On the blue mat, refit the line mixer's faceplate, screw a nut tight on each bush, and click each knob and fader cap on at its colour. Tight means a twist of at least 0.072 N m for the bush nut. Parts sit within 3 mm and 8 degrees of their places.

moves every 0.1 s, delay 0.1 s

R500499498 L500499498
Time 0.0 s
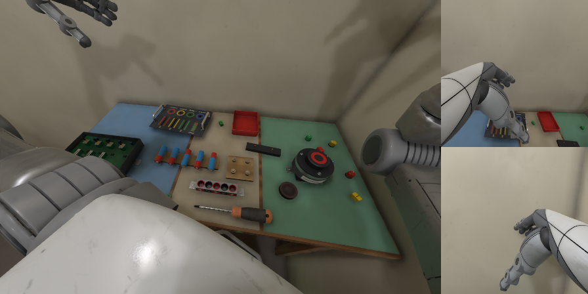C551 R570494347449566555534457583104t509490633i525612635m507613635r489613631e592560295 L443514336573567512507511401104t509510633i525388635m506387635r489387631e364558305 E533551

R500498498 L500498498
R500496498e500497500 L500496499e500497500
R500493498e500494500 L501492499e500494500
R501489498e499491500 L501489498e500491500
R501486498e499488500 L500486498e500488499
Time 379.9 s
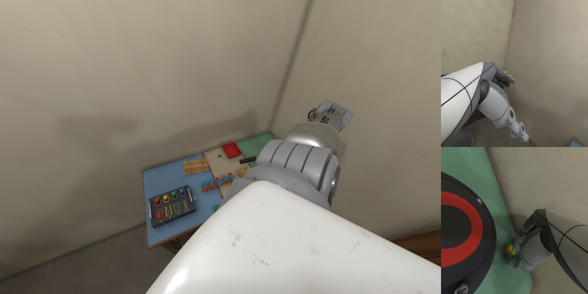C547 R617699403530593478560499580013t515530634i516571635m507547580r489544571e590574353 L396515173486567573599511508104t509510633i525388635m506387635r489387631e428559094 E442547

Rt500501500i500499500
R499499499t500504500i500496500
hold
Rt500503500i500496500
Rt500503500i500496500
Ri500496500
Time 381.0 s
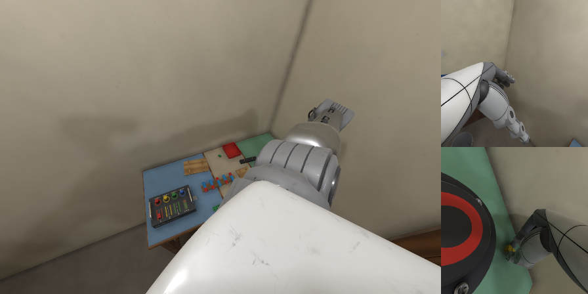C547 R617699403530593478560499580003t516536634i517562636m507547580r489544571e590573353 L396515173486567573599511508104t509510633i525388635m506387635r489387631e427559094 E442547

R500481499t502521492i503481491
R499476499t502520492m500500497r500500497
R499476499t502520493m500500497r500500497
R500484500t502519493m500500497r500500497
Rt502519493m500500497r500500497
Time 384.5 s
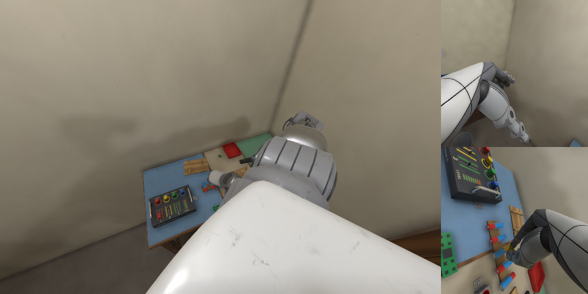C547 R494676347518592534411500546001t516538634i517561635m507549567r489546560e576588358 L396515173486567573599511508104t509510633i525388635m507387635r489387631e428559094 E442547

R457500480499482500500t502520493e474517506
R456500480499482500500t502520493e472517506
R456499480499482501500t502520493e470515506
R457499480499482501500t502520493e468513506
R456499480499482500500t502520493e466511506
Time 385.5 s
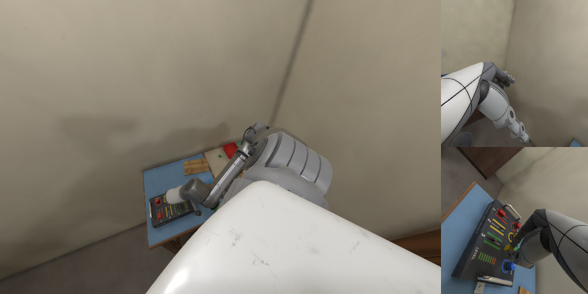C547 R444678325493592538402501479001t516538634i517561635m507549567r489546560e540604364 L396515173487567573599511508104t509510633i525388635m507387635r489387631e428559094 E442547

R466517485499485500500t502520493
R478512490499490501500t502520493
R491505496499495501500t502520493
R499502499t502520493
R501500500t502520493
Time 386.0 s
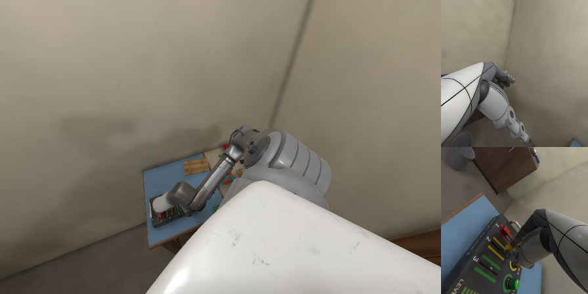C547 R431684319486592535408501461001t516538634i517561635m507549567r489546560e527608363 L396515173487567573599511508104t509510633i525388635m506387635r489387631e429559094 E442547

Rt502520493
Rt502520493
Rt502520493
Rt502520493
Rt502520493
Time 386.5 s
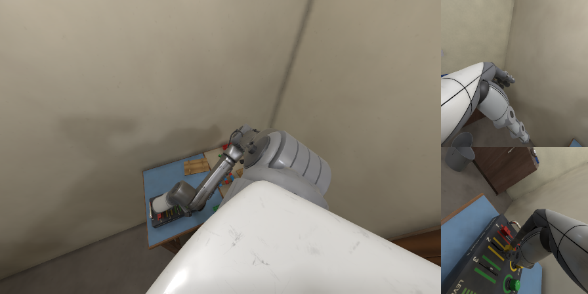C547 R431685319485593535408500461001t516538634i517561635m507549567r489546560e526608363 L396515173487567573599511508104t509510633i525388635m507387635r489387631e428559094 E442547

Rt502520493
Rt502520493i503482493
R503499501t502520493
Rt502520493
Rt502519493i504481492
R501500500t502519493
Rt501519493i503480492
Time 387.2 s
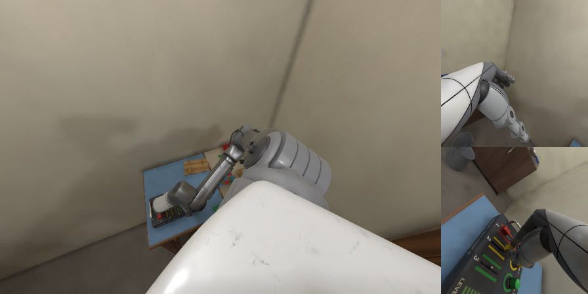C547 R431684319485593535408500461001t517538634i518562635m507549567r489546560e527607363 L396515173487567573599511508104t509510633i525388635m506387635r489387631e428559094 E442547

R501500500500499500500t503526489i502474487
R502500499t503528488i503472486
R502501499t503529487i505471486
R502503499t503529487i505471486
R501505500t504529487
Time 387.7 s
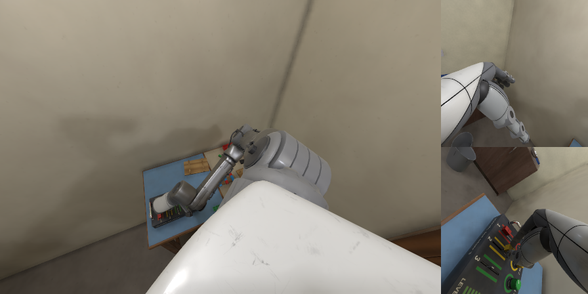C547 R432685319485593535408500460000t517539633i518561635m507549567r489546560e527608363 L396515173487567573599511508104t509510633i525388635m507387635r489387631e428559094 E442547

R501505500t504528488
R501505500t503528488
R502505500499500500500t503528488
R501504501t503529487
R501502501t503529487
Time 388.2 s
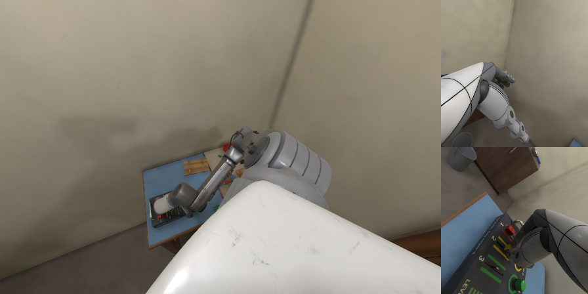C547 R432688319485593534408500460000t517539634i518561635m507549567r489546560e527609361 L396515173487567573599511508104t509510633i525388635m507387635r489387631e428559094 E442547

R501501500t503529487
Rt504529487
Rt504529487
Rt503526490i505474488
Rt501512496i502488496
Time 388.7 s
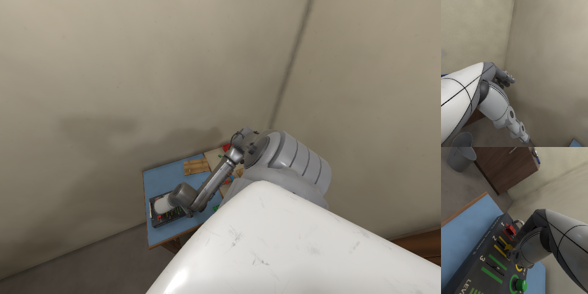C547 R431688319485593534408500460000t517538634i517561635m507549567r489546560e527609361 L396515173487567573599511508104t509510633i525388635m507387635r489387631e428559094 E442547

R501500501t500500499i501500500
Rt500500499i500501500
R501499501t500499500
R501497500i500501500e497497503
R501494500t500499500i500502500
